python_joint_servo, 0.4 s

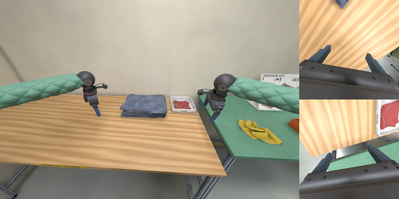R joints 87 65 -86 122 80 -85 -32, 688 -314 1021, 21 0 -98, 98 0 21, 110. L joints 91 66 -91 115 86 -86 -11, 707 368 1002, 9 0 -100, -87 -49 -8, 109. Torso joints 670. Base. Head 3 33. Camera 151 5 1449, 83 4 -55, 5 -100 0
right.servo_j([1.523, 1.128, -1.493, 2.131, 1.389, -1.489, -0.563])
right.gripper.move(0.110)
left.servo_j([1.580, 1.151, -1.592, 2.010, 1.497, -1.494, -0.194])
left.gripper.move(0.109)
torso.move(0.670)
base.move(0.000, 0.000, 0.000)
head.move(0.052, 0.574)

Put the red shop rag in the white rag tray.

finish()
